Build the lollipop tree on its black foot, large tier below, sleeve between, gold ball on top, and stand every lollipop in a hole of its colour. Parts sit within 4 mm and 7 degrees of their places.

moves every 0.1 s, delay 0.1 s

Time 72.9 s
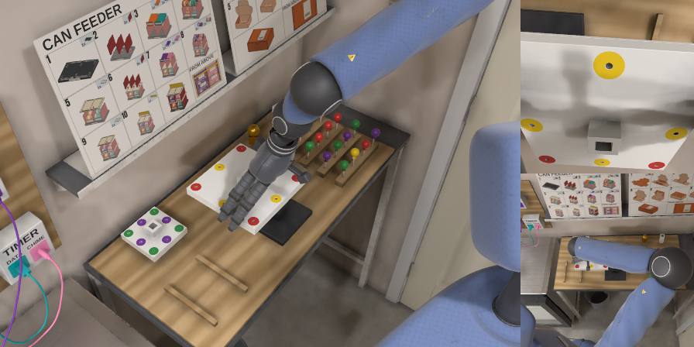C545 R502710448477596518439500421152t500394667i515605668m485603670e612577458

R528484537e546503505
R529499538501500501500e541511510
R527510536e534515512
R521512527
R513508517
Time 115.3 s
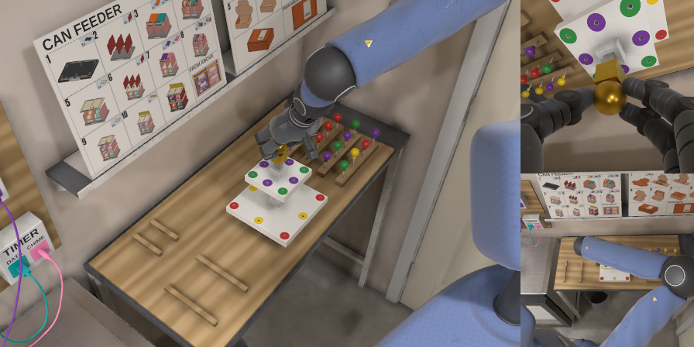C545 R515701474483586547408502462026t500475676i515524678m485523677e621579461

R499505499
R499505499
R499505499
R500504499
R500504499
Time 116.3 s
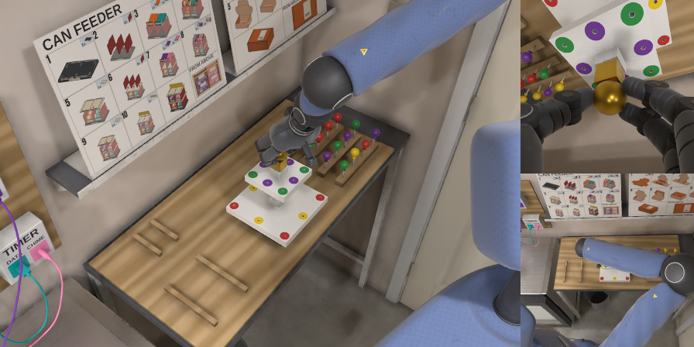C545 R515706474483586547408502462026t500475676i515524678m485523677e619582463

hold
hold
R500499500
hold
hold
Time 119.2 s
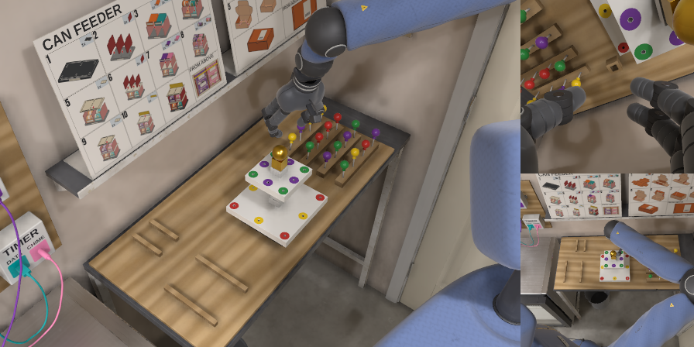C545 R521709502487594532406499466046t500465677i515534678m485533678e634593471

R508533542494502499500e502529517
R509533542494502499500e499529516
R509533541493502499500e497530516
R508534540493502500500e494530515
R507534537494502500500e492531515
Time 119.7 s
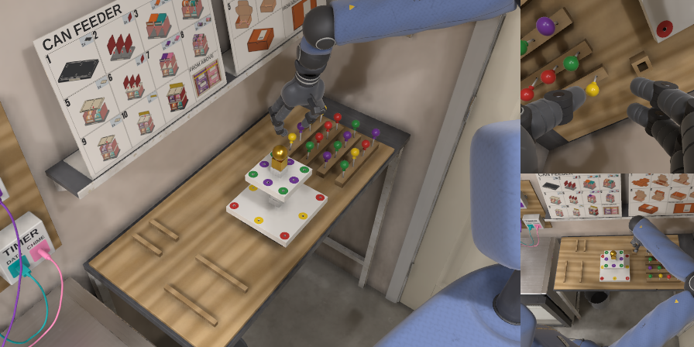C545 R527728525490598519405497470046t500465677i515534678m485533678e633608480

R504533529496501500500e491529513
R500530515499501500500
R498526504
R497520500
R498513500
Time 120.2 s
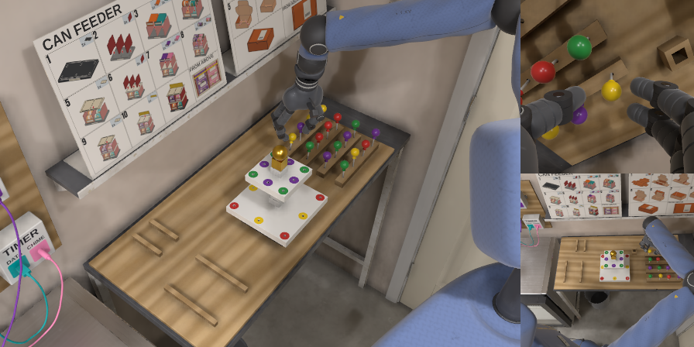C545 R529746538491599512404495472046t500465677i515534678m485533678e629621486

R498505500
hold
hold
R500499498
hold
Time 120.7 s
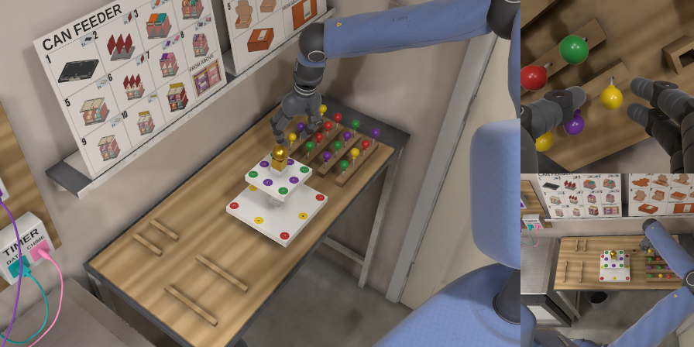C545 R528750538491599513404495472046t500465677i515534678m485533678e629624487

Rt500503500i500496500m500497500
Rt500512500i500488500m500489500
R499498498t500512500i500488500m500488500
Rt500512500i500487500m500488500
Rt500501500i500497500m500497500
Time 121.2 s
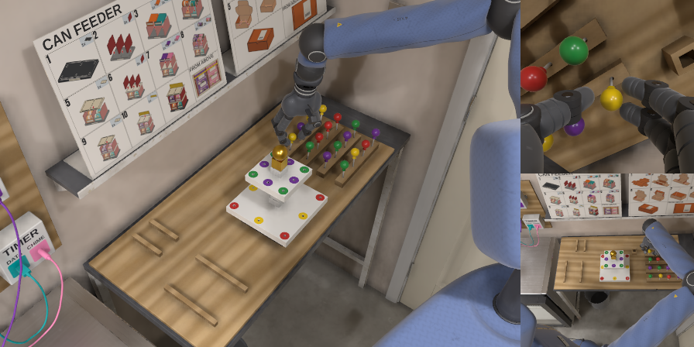C545 R528750538491599513404495472025t500476677i515523678m485523678e629624487

Rt500504499i500496499m500497499
Rt500503500i500497500m500498500
Rt500505500i500495500m500496500
Rt500499500i500501500
Rt500502499i500498499m500499500
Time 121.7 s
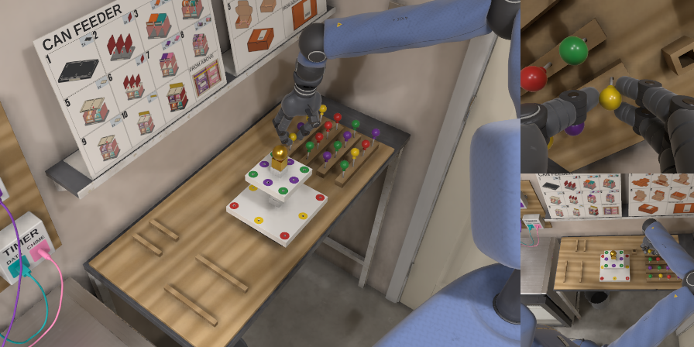C545 R528750538491599513404495472016t500480677i515518679m485519678e629624487

Rt500508497i500494497m500496498
Rt500511496i500492497m500494498
R499497499m500494498
R499488499
R499478498m500494498e499489496
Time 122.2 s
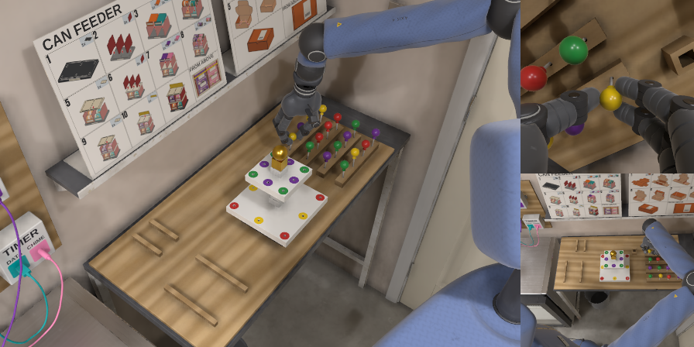C545 R528750538491599513404495472014t500482676i515517678m485518678e629624487

R498470496
R494468493500501500500
R483475483500504499500
R471484471501507499500e474492496
R462488463501509499500t500510496i500492497m500493497e466493496
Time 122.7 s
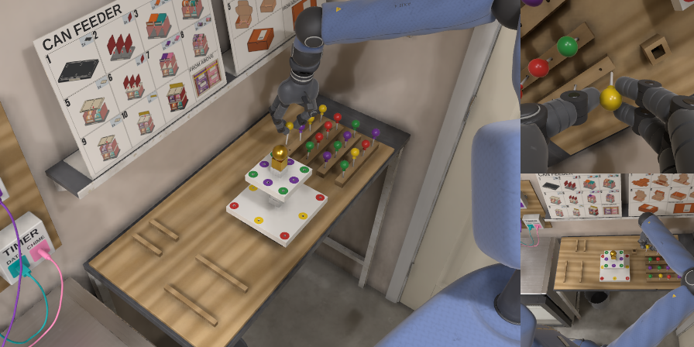C545 R523736533492599513403495476013t500482676i515517678m485518678e628616484

R460488461501510498500i500491497m500492497e463494495
R460488460501510498500t500512496i500490497m500491497e461495494
R461488460501510499500t500512495e460496493
R461487460501510499500e459496491
R461488461501509499500e456496489
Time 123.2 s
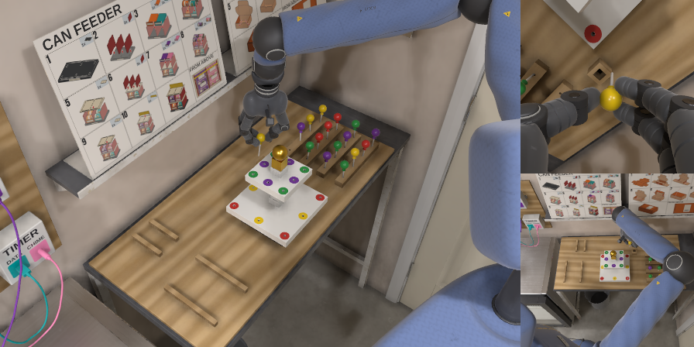C545 R502731514497599517400498494013t500482676i515517678m485518677e609611480

R460488460501509499500e455497488
R461487459501510498500e454495485
R466487456501511498500e454483476
R472487453501511498500e459480474
R484486449501511498500e470478474
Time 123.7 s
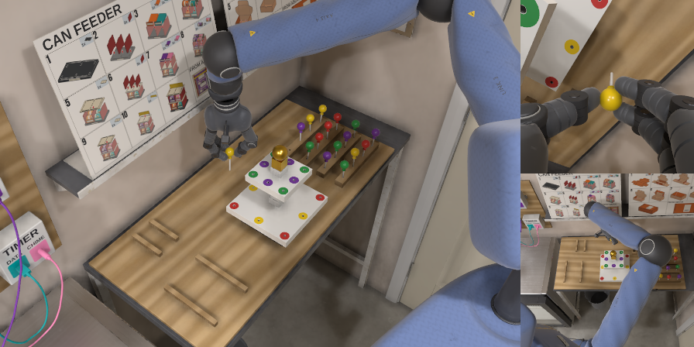C545 R483724492503598519401501513013t500482676i515517678m485518677e585606471

R496487447501511498500e479476475
R509488447501511498500e489478480
R518490449500511498500e496473479
R526495452500512498500e502477483
R530500456500512498500e506488493
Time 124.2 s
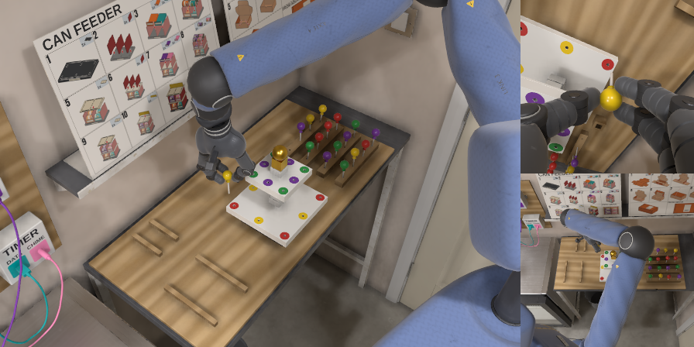C545 R485719465510597520406503533013t500482676i515517678m485518677e575591458

R533513473499509498500
R532526491499505498500
R524528503
R514521507
R506510504
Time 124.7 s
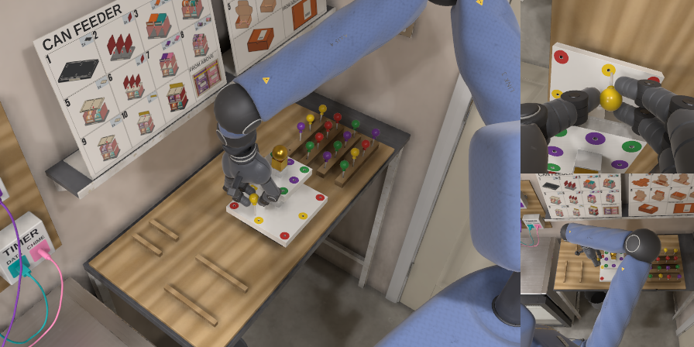C545 R500728457514597519410505543013t500482676i515517678m485518677e580592461

R501502500500500500500
hold
hold
R500501500500500498500
R499503500499500497500
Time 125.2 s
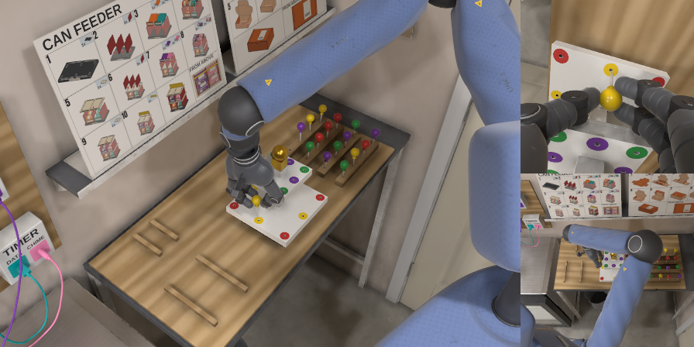C545 R501730458515597519410505543013t500482676i515517678m485518677e581594462

R499505499e494504500
R500506499499500500500e498504502
R500506499
R500505499499500501500
R500503499
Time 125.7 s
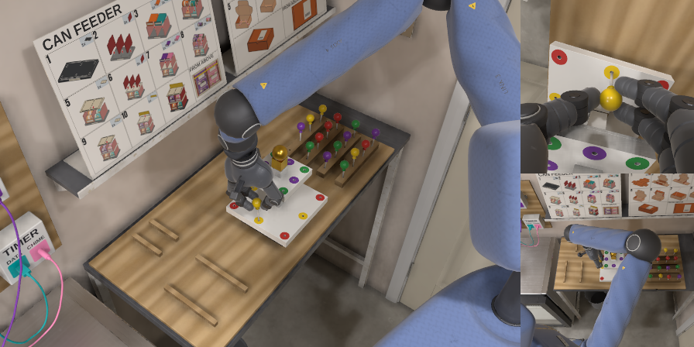C545 R501734458516597517410507543013t500482676i515517678m485518677e579595463

hold
hold
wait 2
R500504499t500509497i500493498m500493498
R500509499t500503499i500497499m500497499
R500508499t500499500i500501500m500501500
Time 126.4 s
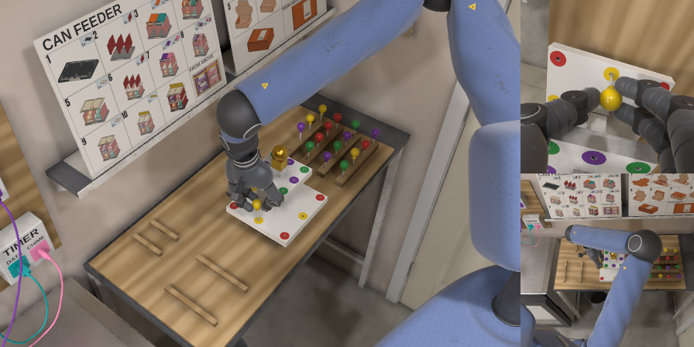C545 R501735458516597517410507543013t500482676i515517678m485518678e580597464

Rt500498500i500502500m500502500
Rt500497500i500503500m500503500
Rt500496500i500504500m500504500
Rt500495500i500506500m500506500
R499497498t500496500m500504500
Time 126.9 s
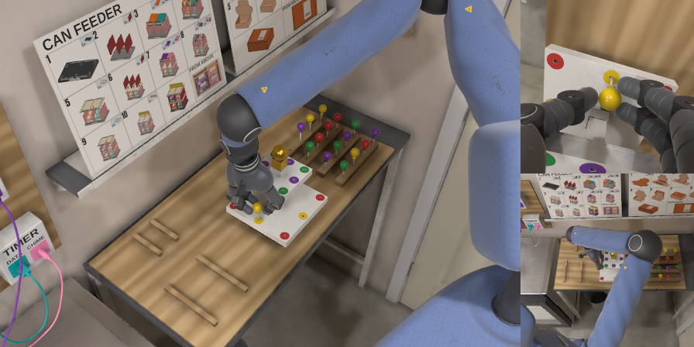C545 R501737458516597517410507543020t500478676i515520678m485521678e579598465

R497488497
R496478495
R497467495t500499500e505481489
R499459497e509477487
R499451498e512474485
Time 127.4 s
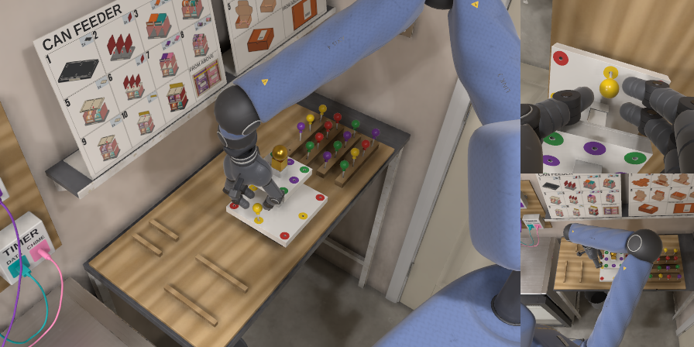C545 R500729457516597517410507543029t500474676i515525678m485525678e581593462

R500447500e513473484
R501445505e515473483
R504448512e517474482
R511458524500499500500e521470479
R517469537500497500500e525476486
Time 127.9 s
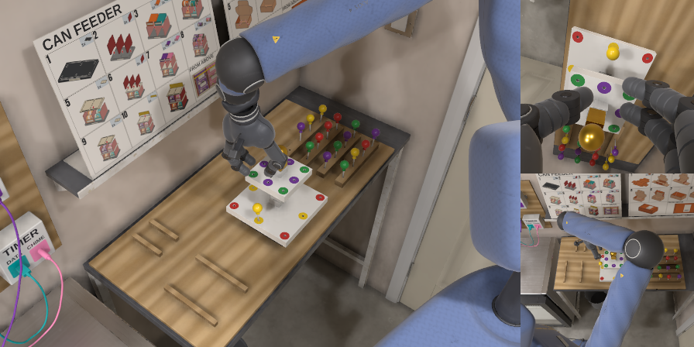C545 R501702460515597516410507543029t500473676i515525678m485525678e590578453

R521485545500496501500e527492501
R522500548499496502500e527505513
R522509549500496502500e524511517
R522512547500496501500e524518523
R521514545500496501500
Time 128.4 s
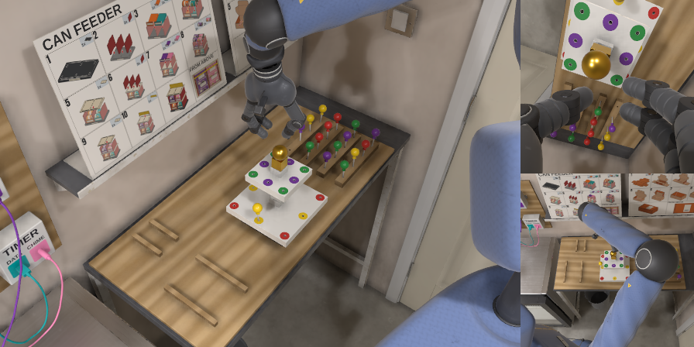C545 R513696484512598516407505537029t500474676i515525678m485525678e604573453

R521516546500497502500
R521519545501497502500
R521521544501496502500
R520523543500496501500
R520524543500496501500
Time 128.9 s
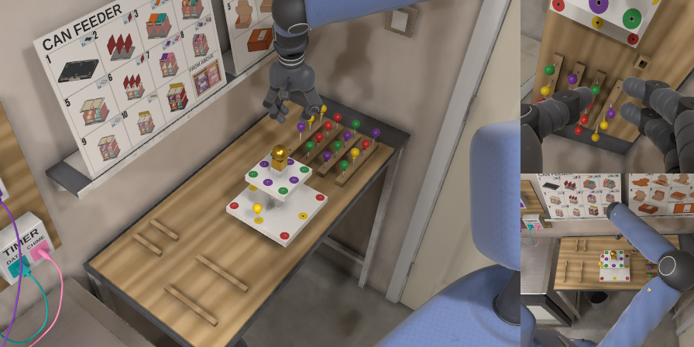C545 R524706509508599515405503531029t500474676i515525678m485525678e616584464

R519525542500496502500e519535526
R520525542500497502500e522540528
R521526543500497502500e517535522
R520525543501496502500e515535520
R519524542501496502500e515538521
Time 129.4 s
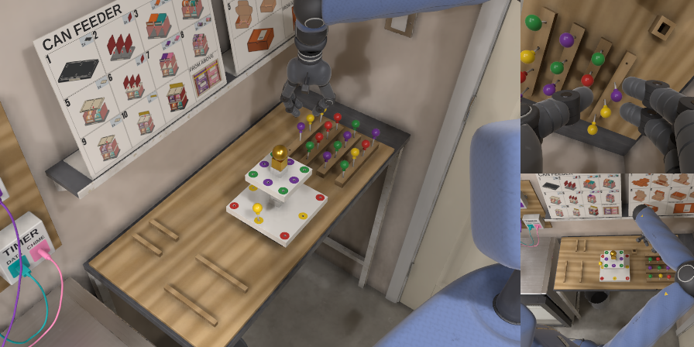C545 R536721532504599513403501524029t500473676i515525678m485525678e626600475

R519524543500496501500e511534517
R519525543500496501500e508536516
R519525542500496501500e508539516
R520525542500497502500e505534514
R518523540500497502500e499528511
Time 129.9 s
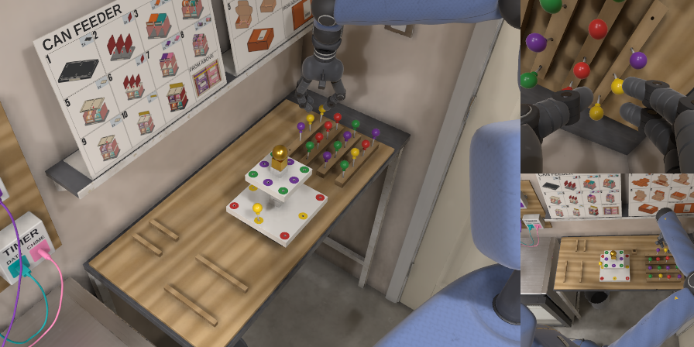C545 R547735556501599512401499517029t500473676i515525678m485525678e632618484

R513522529501497501500e498529510
R507520517e500531510
R502518508
R500515503
R498509500
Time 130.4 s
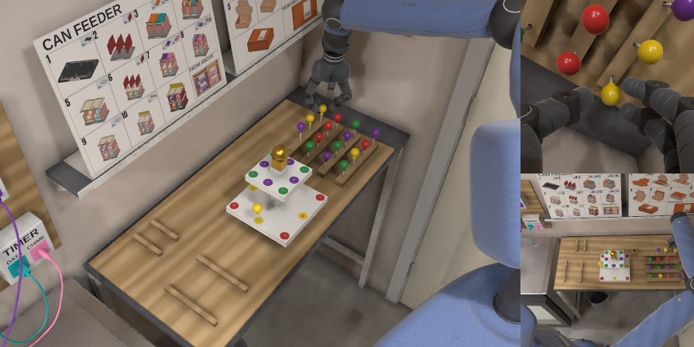C545 R554747570499599511401497513029t500473676i515525678m485525678e633631489

hold
hold
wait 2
R499498498
R499497497
hold
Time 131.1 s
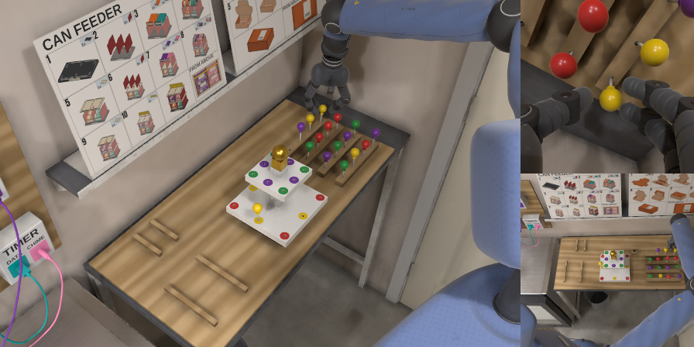C545 R553750571499599512401497513029t500473676i515525678m485525678e633633490

hold
hold
R499499499t500504500i500496500m500496500
Rt500510500i500489500m500489500
R499498499t500503499i500497499m500498499
Rt500502500i500498500m500498500
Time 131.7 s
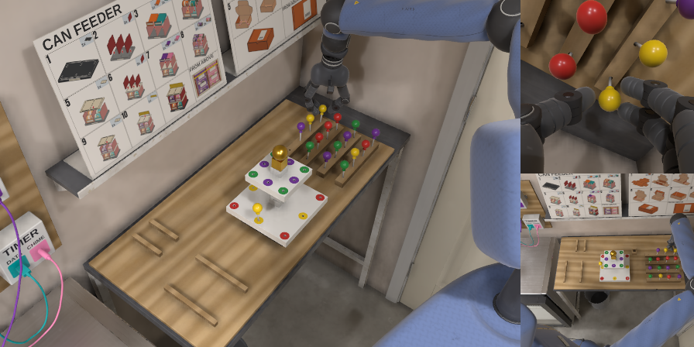C545 R553750571499599512401497513021t500478677i515521678m485521678e633633490

Rt500502500i500498500m500498500
Rt500508498i500494499m500494499
R499497499i500493498m500493498
R499488499i500495498m500495498
R499477498t500507497i500495498m500494498
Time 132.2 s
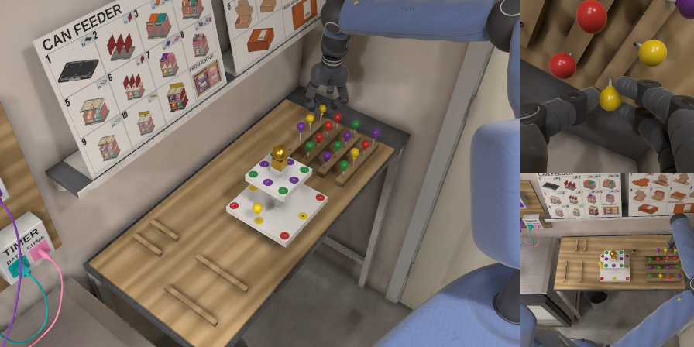C545 R553750571499599512401497513014t500481676i515517678m485519678e632633489

R500469495500499500500t500508497i500494498m500493498
R499467490500497500500
R497470476501493499500t500508497e508481493
R494476461501488499500e514479492
R493477452502485499500e518479491
